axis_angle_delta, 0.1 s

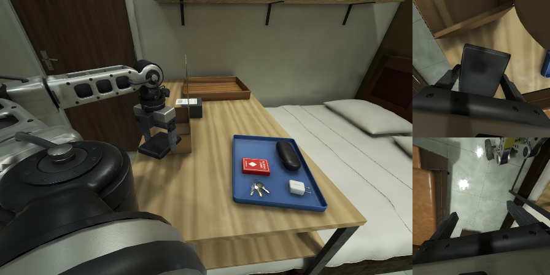R 274 -346 1063, 0 0 -100, 0 100 0, 110. L 217 532 970, 0 0 -100, 51 -86 0, 87. Base. Head 57 34. Camera 88 74 1292, 46 69 -56, 83 -55 0

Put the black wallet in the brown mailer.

right position: 0.0 0.0 0.0
left position: 2.0 5.2 0.0; rotation: 0.00 0.00 1.00 10.5; gripper: 6.6
base: 0.0 0.0 0.0
